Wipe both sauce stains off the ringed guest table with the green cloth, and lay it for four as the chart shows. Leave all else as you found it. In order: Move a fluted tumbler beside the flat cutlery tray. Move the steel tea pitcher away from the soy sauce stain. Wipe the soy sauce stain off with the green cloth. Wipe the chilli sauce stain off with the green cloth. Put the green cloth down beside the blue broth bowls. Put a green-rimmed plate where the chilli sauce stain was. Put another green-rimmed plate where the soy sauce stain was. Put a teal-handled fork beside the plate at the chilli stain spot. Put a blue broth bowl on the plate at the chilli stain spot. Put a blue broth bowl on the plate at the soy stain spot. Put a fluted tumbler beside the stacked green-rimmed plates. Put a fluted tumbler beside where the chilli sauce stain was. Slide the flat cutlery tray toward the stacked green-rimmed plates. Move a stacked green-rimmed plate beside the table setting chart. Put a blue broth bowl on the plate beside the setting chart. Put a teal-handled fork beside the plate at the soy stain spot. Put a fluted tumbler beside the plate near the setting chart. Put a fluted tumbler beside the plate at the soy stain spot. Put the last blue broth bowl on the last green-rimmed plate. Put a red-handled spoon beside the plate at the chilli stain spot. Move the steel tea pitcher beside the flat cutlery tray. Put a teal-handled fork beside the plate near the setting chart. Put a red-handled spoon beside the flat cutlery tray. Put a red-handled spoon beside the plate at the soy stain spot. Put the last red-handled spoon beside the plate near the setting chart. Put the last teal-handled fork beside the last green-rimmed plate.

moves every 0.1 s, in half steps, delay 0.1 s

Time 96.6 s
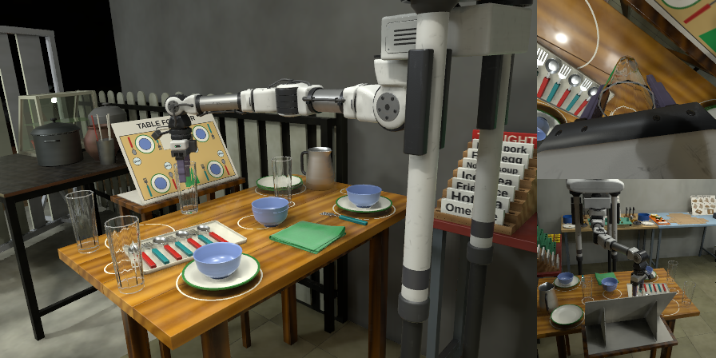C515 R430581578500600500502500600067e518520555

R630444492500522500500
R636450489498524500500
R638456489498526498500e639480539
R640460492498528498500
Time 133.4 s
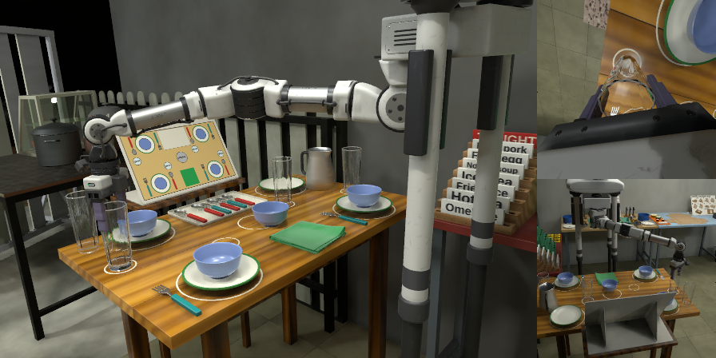C515 R400587494500600500526500597069e488515514

hold
hold
hold
hold
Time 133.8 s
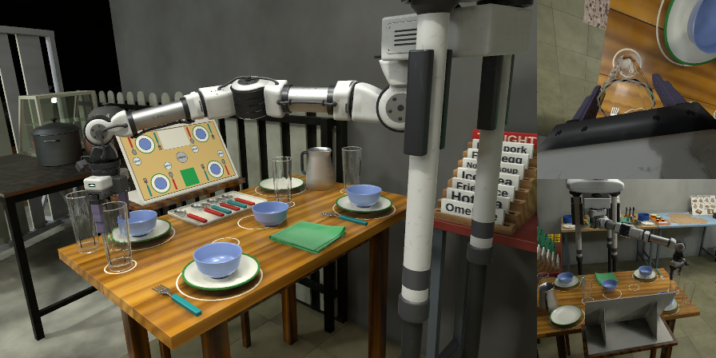C515 R400587494500600500526500597086e488515515

hold
R500478500
R500452500
R498424500500500502500
R495412505503500506500
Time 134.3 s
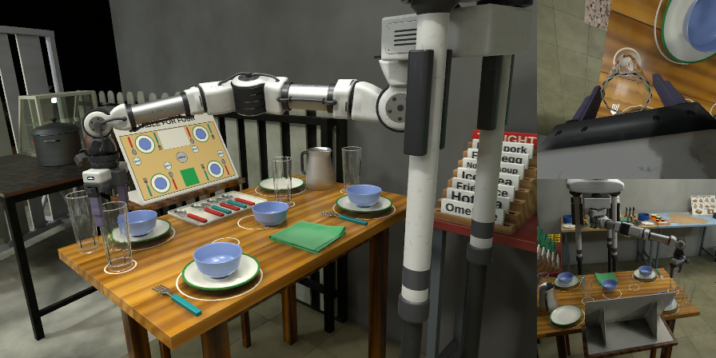C515 R400581494500600500526500597086e488513515

R475420526507500521500
R453438551512500541507
R432458576517500560500
R422470590518500572500
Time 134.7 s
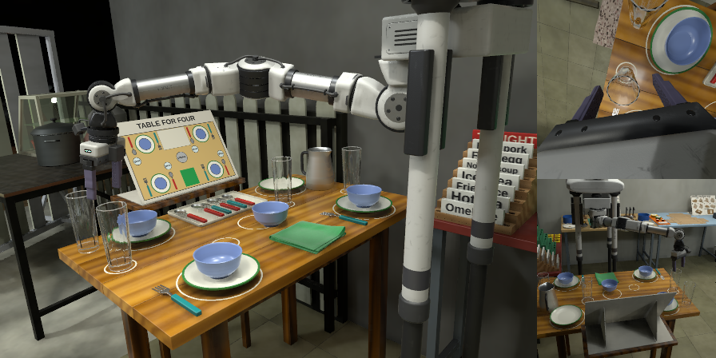C515 R394566501480598506526500597086e492504520

R420488590518500572500
R426504579517500562500
R441518553512500545500
R460524532506500527500
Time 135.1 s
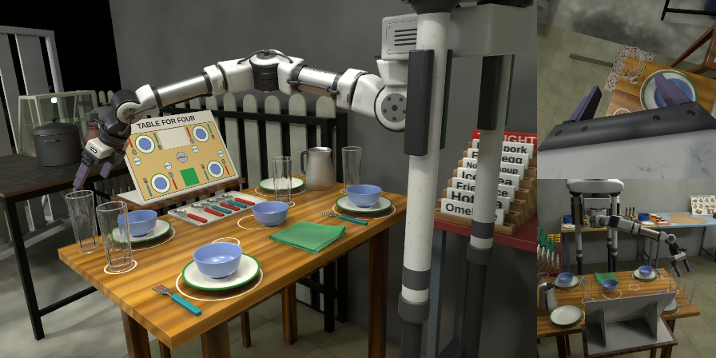C515 R379564518440578517526500596093e499500532

R478518513502498514500
hold
R498500500500500502500
hold
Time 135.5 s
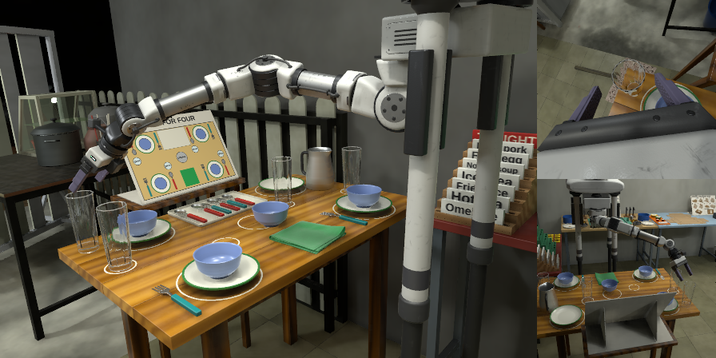C515 R375567520433572517526500597093e499504533

R500500500
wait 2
R493514505
R485528510
R475544512
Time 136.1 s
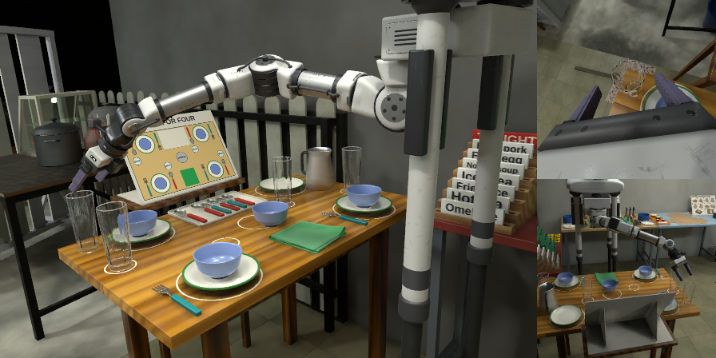C515 R374568521433572518526500597093e499504533

R469548512
R467548509
R469544508
R475540506
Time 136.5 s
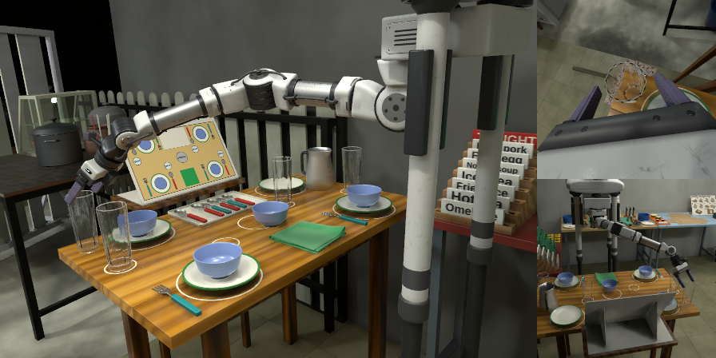C515 R369577523433572518526500597093e495513528

R479534507
R485522506
R490512503
R496504501
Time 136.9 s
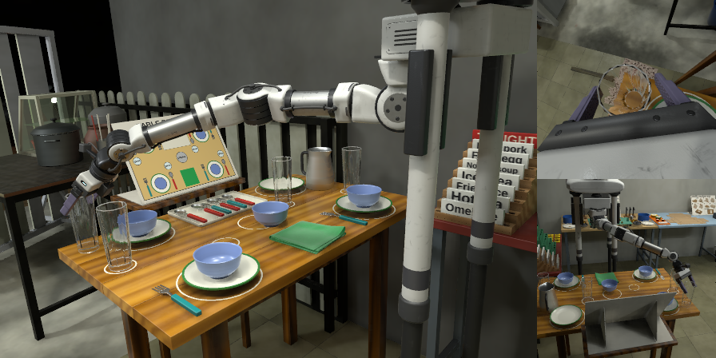C515 R364584524433572517526501597093e491521523

hold
hold
R500500500500500500464
hold
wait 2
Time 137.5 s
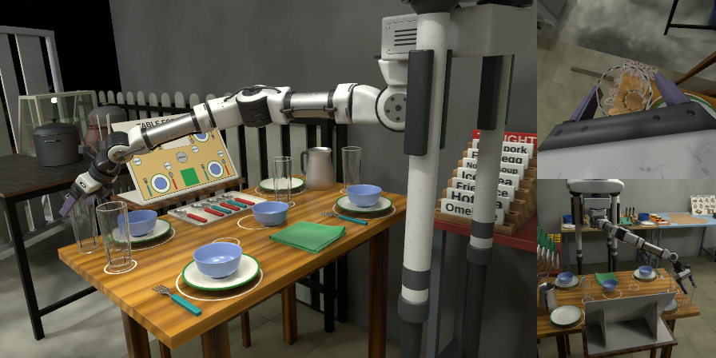C515 R364584524433572518526500597093e491522522

hold
hold
hold
hold
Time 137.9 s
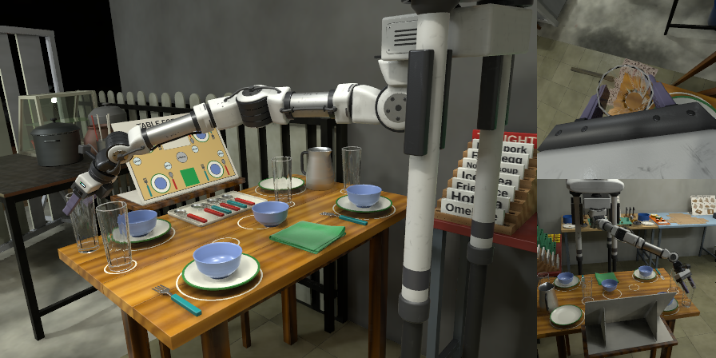C515 R364584524433572518526500597067e491522522

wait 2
R500480500
R502456500500496500500
R514422498500488500500
R536402497500480500500e539426561
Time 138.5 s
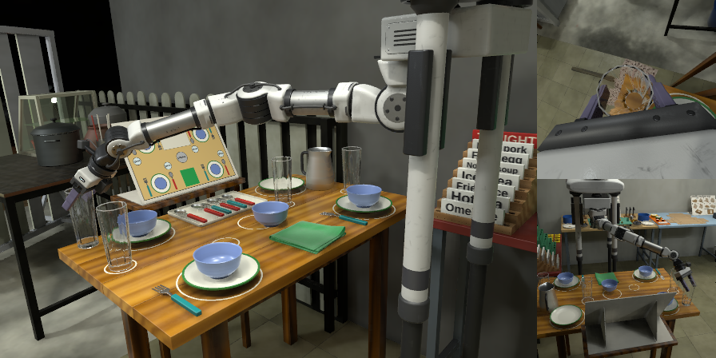C515 R364579524433572517524500597067e491519523

R568404494500472502500
R598422492500466500500
R622450491500462500500
R632470491500458500500
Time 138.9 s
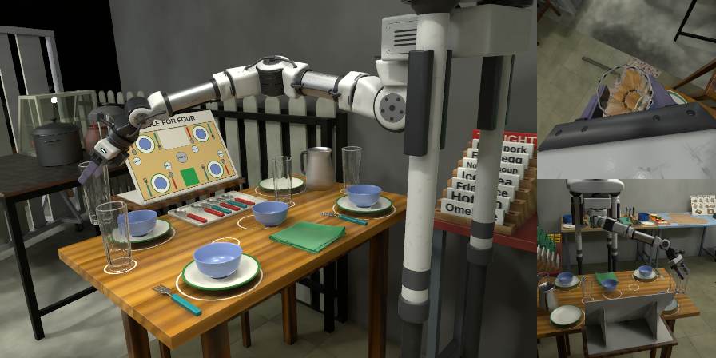C515 R379562523430572503505500600067e504504539

R640492490500456500500
R642506490500454500500
R642520490500454498500
R640528492498454498500
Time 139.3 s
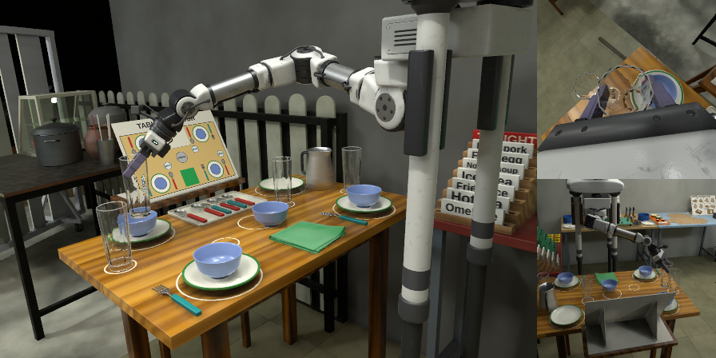C515 R407561521432572483475499597067e527498558

R640534492498454500500
R640538492498456500500
R638540493500458500500
R636542493500462500500
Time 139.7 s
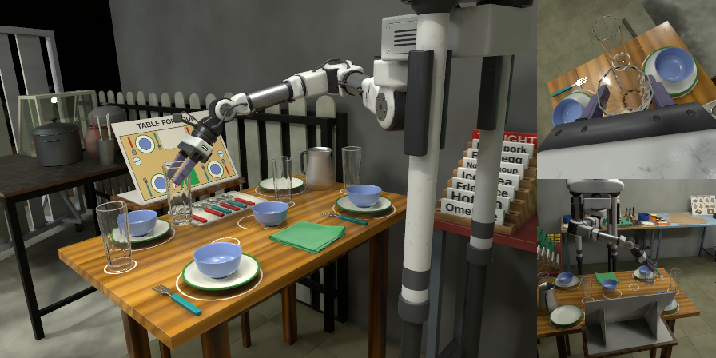C515 R435569520441572463447500585067e551508570

R624546493500466500500
R606550495498474500500
R568554496498484500500
R532552498
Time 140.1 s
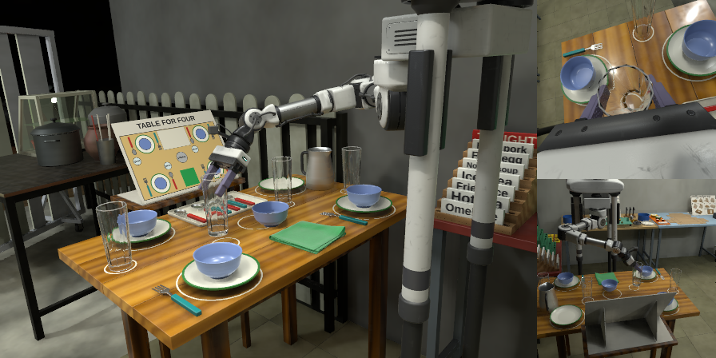C515 R458578519450572452431500572067e572520573

R508538497
R502522500500500498519
hold
hold
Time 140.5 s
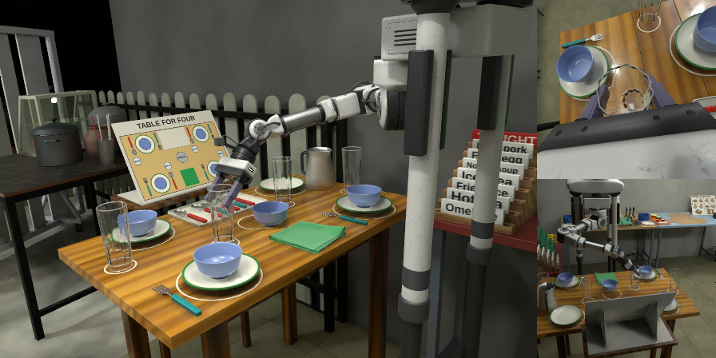C515 R460584518450571451430500571067e575526573

hold
R500502500
hold
hold
hold
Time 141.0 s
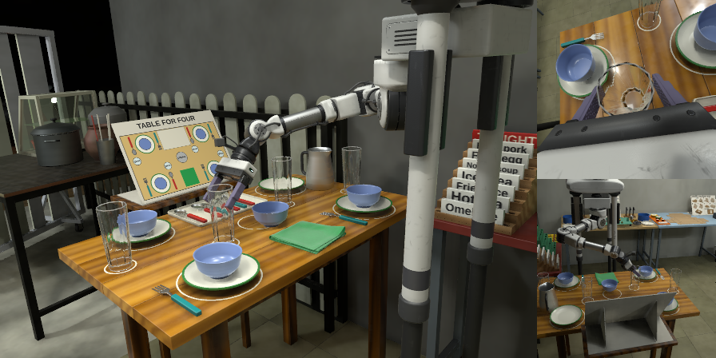C515 R461585519451572451430500571086e575526573

R510484511
R523466523
R538446537
R547438544502498500500
R558440550510494497500
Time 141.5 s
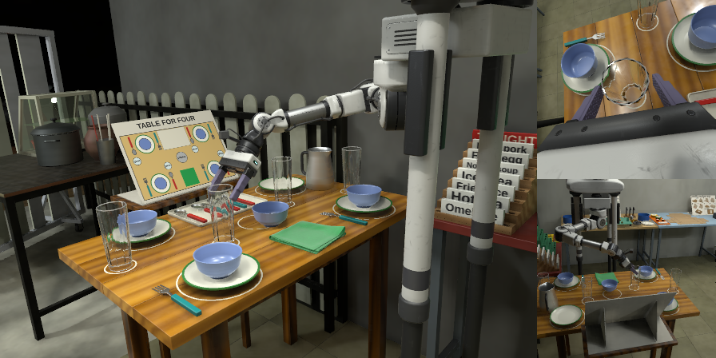C515 R465579523451572451430500571086e581524573

R572454552519488491460
R597488557536480485460
R616522560552470481460
R624552561564464481500
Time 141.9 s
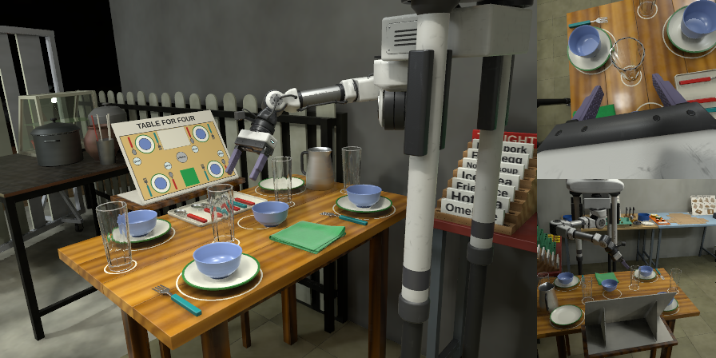C515 R479570533458580458424495565086e593514571

R621568558570464482500
R609574553565468489460
R590572548556472494464
R559560534538480497500
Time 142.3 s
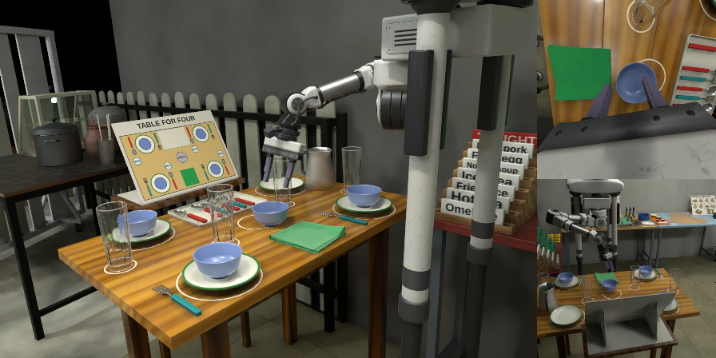C515 R503582545474596490410479539046e604501565

R531546520524488499500
R511526509
R503510504504498499500
hold
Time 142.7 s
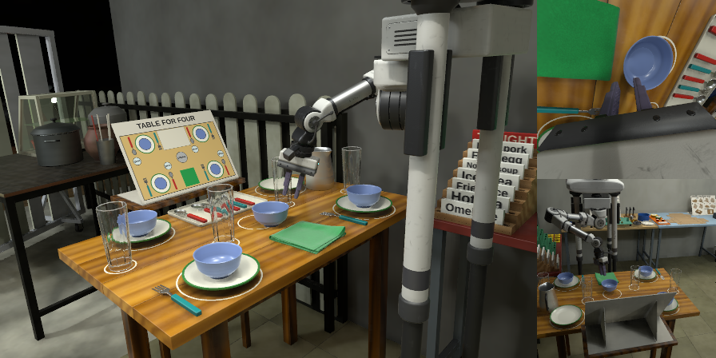C515 R511592550475597506407474526024e608500563

hold
hold
R493518497
R489536495
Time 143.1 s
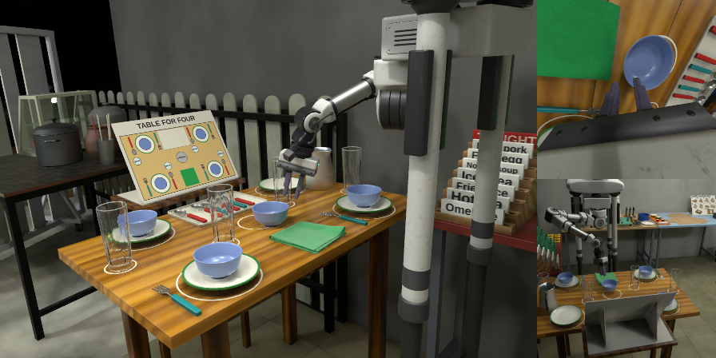C515 R511592550475597507407474525024e608500563

R486548498
R488546502
R492534503
R496520503
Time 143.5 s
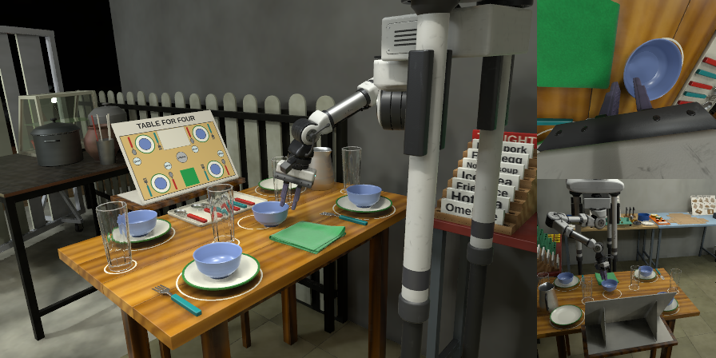C515 R509601550475597506407474525024e603506566

hold
hold
hold
R500500500500500500476
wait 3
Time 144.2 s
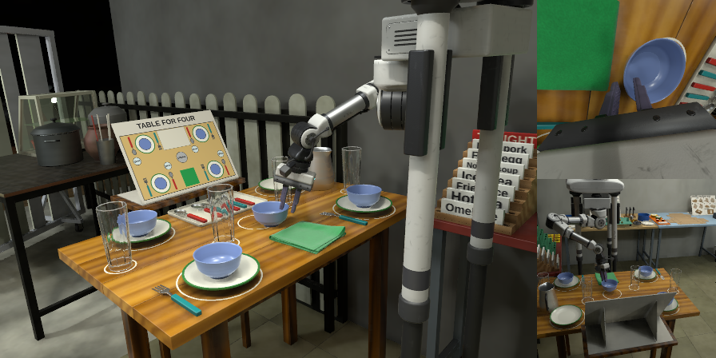C515 R508603550475597507407474525024e603508567

hold
hold
hold
hold
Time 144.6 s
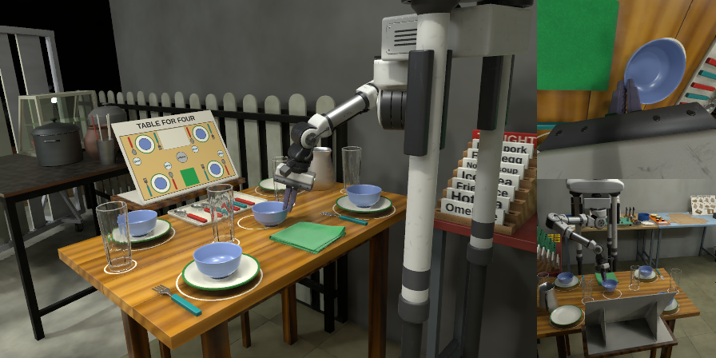C515 R508603550475597507407474525004e603508567

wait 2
R498480500
R493462505500502500500
R474450528500514500500
R451452553500532500500
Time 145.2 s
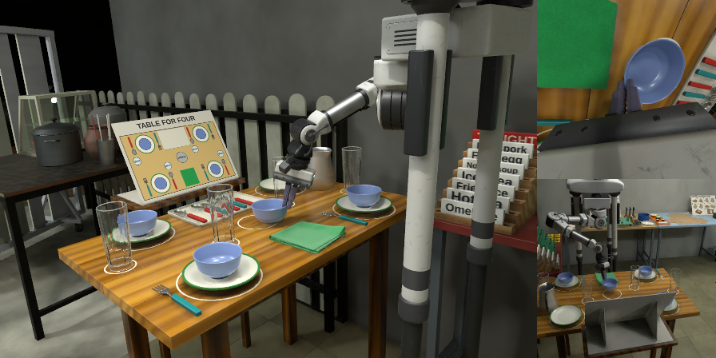C515 R508599551475597507407474525004e603505567

R428458579500552500500
R417464597500566500500
R416470607500578502500
R421472612500586502500
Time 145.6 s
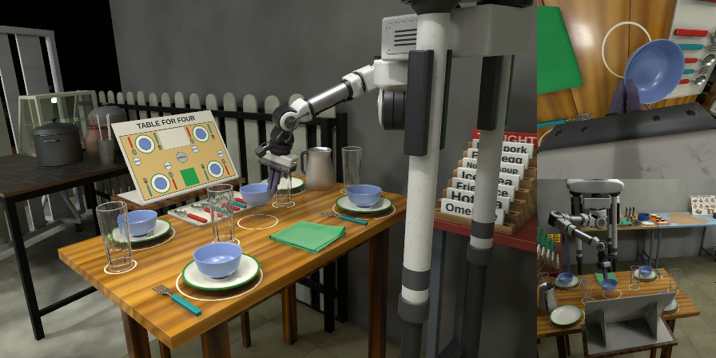C515 R495591565479597514420475554004e592503569

R434476620500592502500
R449480628502596500500
R477490637502596500500
R501498639502596500500
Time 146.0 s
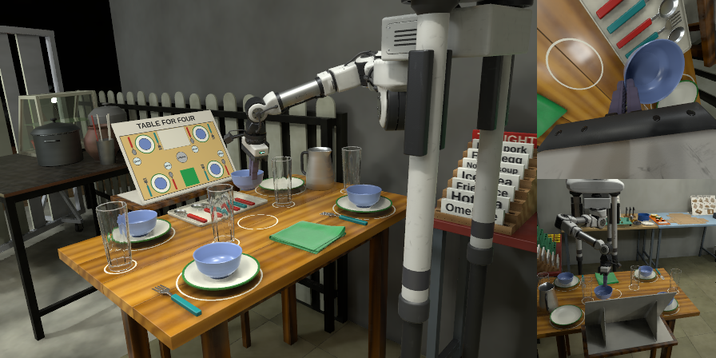C515 R482586589491597523467475591004e574504572

R528506639502594500500
R543512633502590500500
R557522629502584500500
R559530621502576500500
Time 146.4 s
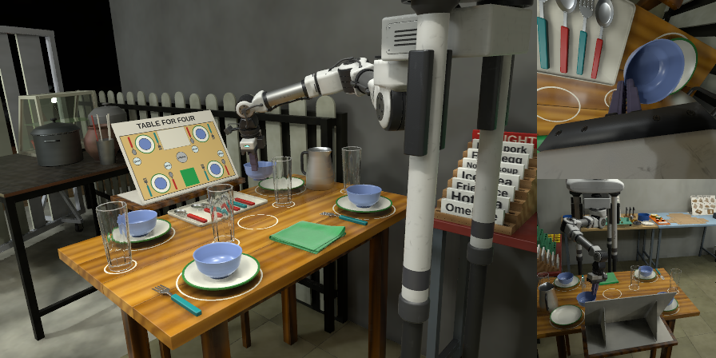C515 R485586616508597523529475592004e563509572

R554538599502560500500
R545546574502542500500
R526550543504524499500
R510550517
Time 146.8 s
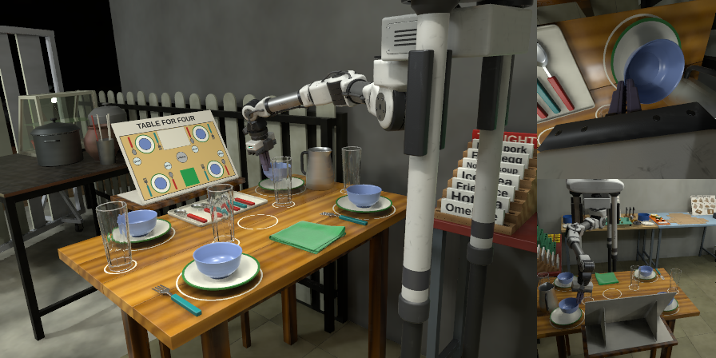C515 R495593636517597518566476571004e555518571

R503538504
R502522502500498498516
hold
R500506500500500500500
